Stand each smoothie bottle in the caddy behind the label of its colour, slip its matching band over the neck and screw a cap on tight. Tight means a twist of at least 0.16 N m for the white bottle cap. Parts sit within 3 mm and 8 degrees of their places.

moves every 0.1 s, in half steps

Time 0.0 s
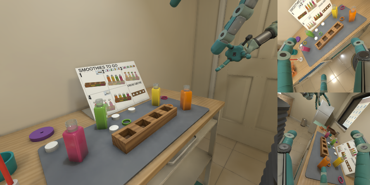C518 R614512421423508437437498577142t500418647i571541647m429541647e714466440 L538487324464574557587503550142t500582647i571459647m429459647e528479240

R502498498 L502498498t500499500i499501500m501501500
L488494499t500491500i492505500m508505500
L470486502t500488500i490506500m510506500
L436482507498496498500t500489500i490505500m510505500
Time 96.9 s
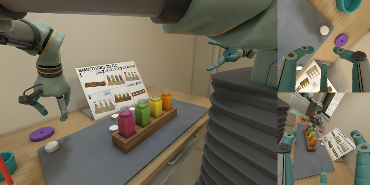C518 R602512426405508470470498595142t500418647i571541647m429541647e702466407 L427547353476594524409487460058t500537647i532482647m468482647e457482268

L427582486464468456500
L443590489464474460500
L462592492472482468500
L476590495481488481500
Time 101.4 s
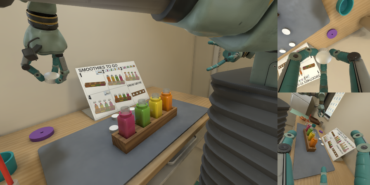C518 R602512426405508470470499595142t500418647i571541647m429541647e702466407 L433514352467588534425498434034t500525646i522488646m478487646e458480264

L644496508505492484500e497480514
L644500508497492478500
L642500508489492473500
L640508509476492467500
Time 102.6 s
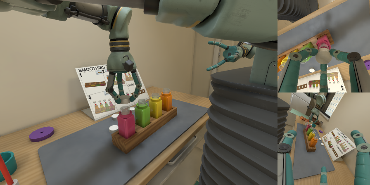C518 R602512426405508470470499595142t500418647i571541647m429541647e702466406 L488537354500600500436500424034t500525646i522488646m478487646e455473292

L500510498500500500500
hold
hold
hold
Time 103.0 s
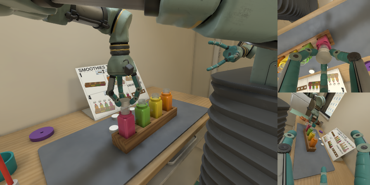C518 R602512426405508470470499595142t500418647i571541647m429541647e702466406 L488539354500600500436500423034t500525646i521487646m477488646e455473292

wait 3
L500500498
Li473516483m527517483
hold
hold
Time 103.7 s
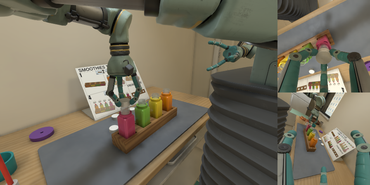C518 R602512426405508470470499595142t500418647i571541647m429541647e702466407 L487539355500600500436500424034t500525646i521487646m477488646e455473292

hold
L500500498
L500502498
L500504498
L500504498
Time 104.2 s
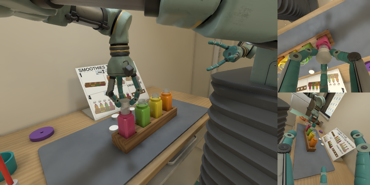C518 R602512426405508470470498595142t500418647i571541647m429541647e702466407 L487539355500600500436500424034t500525646i522488646m477488646e455474293

L500506498
L500508498
L500510498
L500510498m527516484
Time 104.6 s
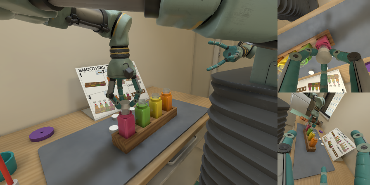C518 R602512426405508470470499595142t500418647i571541647m429541647e702466407 L487541355500600500436500424034t500525646i522488646m477488646e454474293

L500510498
L502510498
L502510498
L500508498
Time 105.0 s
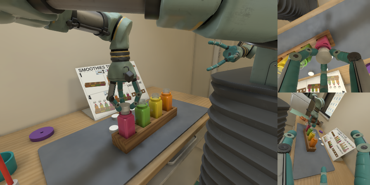C518 R602512426405508470470498595142t500418647i571541647m429541647e702466407 L487543355500600500436500423034t500525646i522488646m478488646e454475293

hold
L500500498
hold
hold
L500500498500524500500
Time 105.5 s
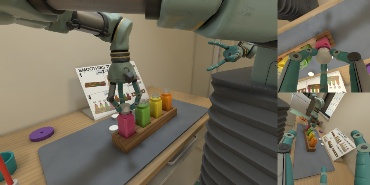C518 R602512426405508470470498595142t500418647i571541647m429541647e702466407 L487544355500600500436500423034t500525646i522488646m478488646e454476293

L500498498500550500500e502488504
L500500498500586500500
L500500498500612500500
L500500498500628500500
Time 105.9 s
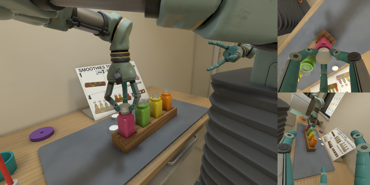C518 R602512426405508470470499595142t500418647i571541647m429541647e702466406 L487544354500600500414500449034t500525646i521487646m478488646e455474293

L500500498500634500500e502486506
L500500498500634500500
L500500498500634500500i474517484
L500500498500634500500e504482506
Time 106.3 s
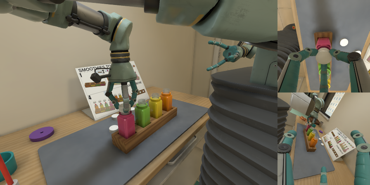C518 R602512426405508470470498595142t500418647i571541647m429541647e702466407 L487544354500600500407500537034t500525646i522488646m477488646e455472294

L500500498500634500500
L500500498500634500500
L500500498500632500500
L500500498500632500500
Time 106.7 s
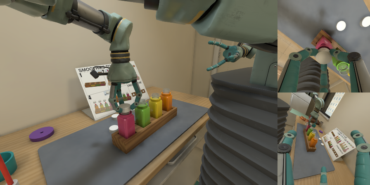C518 R602512426405508470470498595142t500418647i571541647m429541647e702466406 L487544355500600500454500589034t500525646i522488646m478488646e455469294

L500500498500634500500
L502500498500634500500
L502500498500634500500e500504506
L500500498500634500500
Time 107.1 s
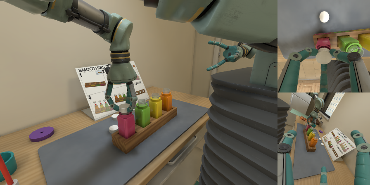C518 R602512426405508470470499595142t500418647i571541647m429541647e702466406 L487544355500600500542500591034t500525646i522488646m478488646e456468294

L500500498500634500500
L500500498500634500500
L500500498500634500500e500508506
L500500498500634500500
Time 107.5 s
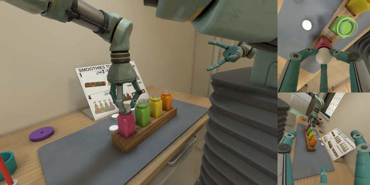C518 R602512426405508470470498595142t500418647i571541647m429541647e702466406 L487544355500600500595500531034t500525646i522488646m478488646e456468294

L500500496500632500500
L500500496500632500500e500500502
L500500498500634500500
L500500498500634500500
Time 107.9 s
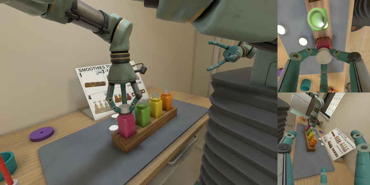C518 R602512426405508470470498595142t500418647i571541647m429541647e702466406 L487544355500600500592500462034t500525646i522488646m478488646e455469294

L500500498500630502500
L500500498500612502500
L500498498500586500500t500483493i479513489m521513489
L500498498500552500500t500494498i493505497m507505497
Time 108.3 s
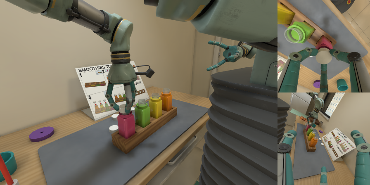C518 R602512426405508470470498595142t500418647i571541647m429541647e702466406 L488545355500600500541500409034t500525646i522488646m478488646e456467294

L498496498t500501500i501500500m499500500
L500496498500502500500t500502500i502499500m498499500
L500498498500490500500t500503500i502499500m498498500
L500498498500470500500t500503500i503498500m497498500
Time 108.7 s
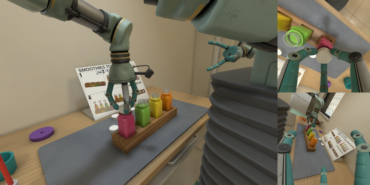C518 R602512426405508470470499595142t500418647i571541647m429541647e702466406 L487544355500600500528500404040t500529646i524487646m475487646e456467294

L500498498500446500500t500505500i505497500m496497500
L500498498500414500500
L500498498500390500500i503498500
L500498498500376500500
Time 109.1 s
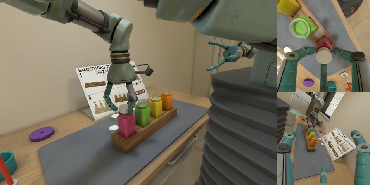C518 R602512426405508470470499595142t500418647i571541647m429541647e702466406 L487544355500600500567500426050t500533646i529484646m472484646e455468294

L500498498500370500500m499499500
L500498498500368500500e498510502
L500498498500368502500
L500498498502368502500
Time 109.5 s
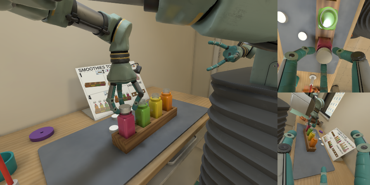C518 R602512426405508470470498595142t500418647i571541647m429541647e702466406 L487544355500600500600500497051t500534646i529484646m471483646e455471294

L502498498502370502500
L502498496502368500500
L500496498500368500500
L500498496500368498500e500508502
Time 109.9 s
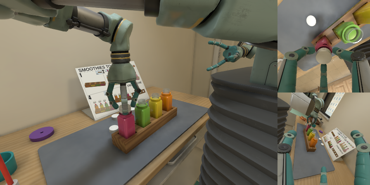C518 R602512426405508470470499595142t500418647i571541647m429541647e702466406 L487544355499600500578500562051t500534646i529484646m471483646e455474293

L500498498500370500500
L502498498502370500500
L502498498500372500500
L500498498500384500500
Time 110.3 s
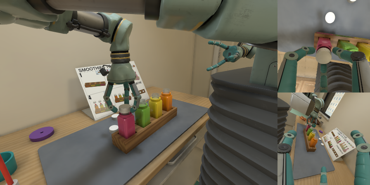C518 R602512426405508470470499595142t500418647i571541647m429541647e702466406 L487544355500600500510500599051t500534646i529484646m471483646e454476293

L500498498500402500500
L500498498500430500500
L500498498500454500500t500497500i497501500m503502500
L500500498500476500500t500489500i490505500m510506500
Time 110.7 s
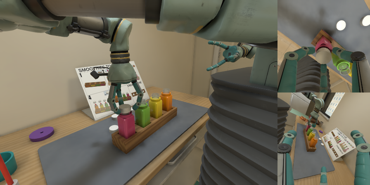C518 R602512426405508470470499595142t500418647i571541647m429541647e702466406 L487544355500600500455500589051t500533646i529484646m471483646e454478293

Lt500489500
hold
Lt500496498i493504497m507504497
Lt500487493i482511490m518511490
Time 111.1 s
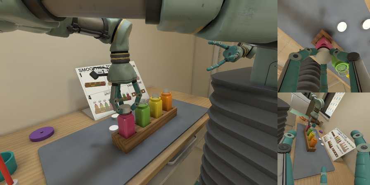C518 R602512426405508470470498595142t500418647i571541647m429541647e702466406 L487545355500600500449500586036t500526647i523487647m477487647e454478293

L500500498t500479488i472516482m528516482
Li473515483
L500498498500504500500t500482492i477512487m523513487
L502496498500522502500t500487495i482510491m518510491
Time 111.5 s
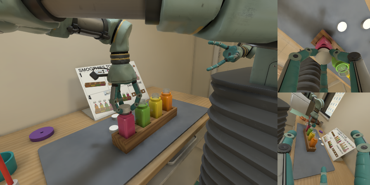C518 R602512426405508470470499595142t500418647i571541647m429541647e702466406 L487545355500600500449500586034t500525645i522487646m478488646e454478293

L502496498500548502500
L500498498500576500500
L500498498500596500500e502486504
L500498498500606500500
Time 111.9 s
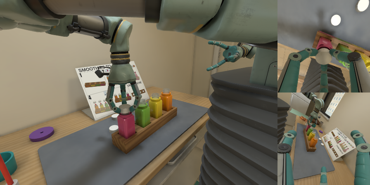C518 R602512426405508470470499595142t500418647i571541647m429541647e702466406 L487545354500600500486500599034t500525646i521487646m477488646e454477293

L500498498500610500500
L500498498500610500500
L500498498500610500500
L500498498500610500500e502482504
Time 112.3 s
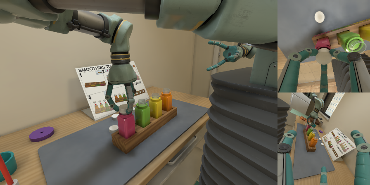C518 R602512426405508470470499595142t500418647i571541647m429541647e702466406 L487545355500600500558500582034t500525646i521487646m477488646e454475293

L500498498500610500500
L500498498500604500500
L500498498500596500500t500486494i483511491m520509490
L500498498500580500500
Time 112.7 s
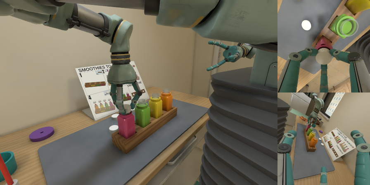C518 R602512426405508470470499595142t500418647i571541647m429541647e702466406 L487545355500600500595500533034t500525646i521487646m477488646e455472294

L500498498500564500500
L500498498500554500500
L500498498500552500500
L500498498500552500500
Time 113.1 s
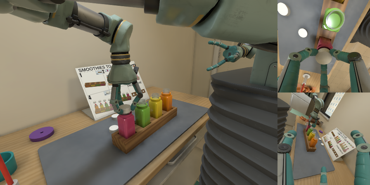C518 R602512426405508470470498595142t500418647i571541647m429541647e702466406 L487545355500600500600500498034t500525646i522488646m478488646e455472294

L500498498500550500500
L500498498500550500500
L500498498500550500500t500485494i482512490m521510490
L500498498500552500500t500482492i480514488m524511487
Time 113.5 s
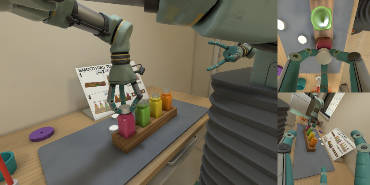C518 R602512426405508470470499595142t500418647i571541647m429541647e702466406 L487545355500600500595500468034t500525646i521487646m477489646e455471294

L500498498500552500500t500480491i477516486m527512485e502488506
L500498498500552500500t500479490i477517485m529512484
L500498498500552500500m529511484
L500496498500552500500i478518485
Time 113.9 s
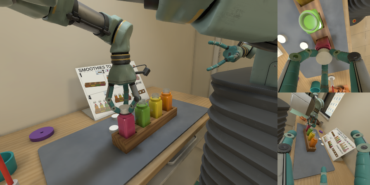C518 R602512426405508470470499595142t500418647i571541647m429541647e702466406 L488545355500600500583500444034t500525645i520486645m476490646e455469294

L498496498500552500500
L498496498500552500500i479519486m531509484
L498496496502554500500i481521486m532507484
L498496498502554500500i483523486m533505483
